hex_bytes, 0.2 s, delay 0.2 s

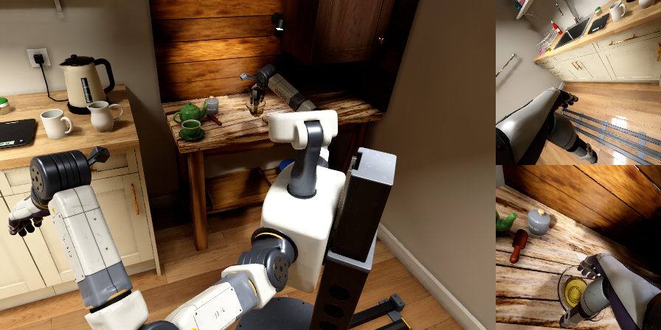R 57 722 1566, -10 99 -5, -12 4 99, 89, tips 15 -12 123, 21 94 125, 4 90 126, -13 88 122, -27 88 110. L -380 530 500, 0 100 0, 92 0 -40, 96, tips 15 12 123, 21 -106 124, 4 -106 125, -13 -107 122, -28 -104 102. Base. Camera 838, 2 57 82, 100 -4 0

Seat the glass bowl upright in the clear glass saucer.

6C886F8357FA8018513B78008008008008008008008008008008008008147FC7F9800800800800800800000800800800800800800800800800800800800800800800800800800
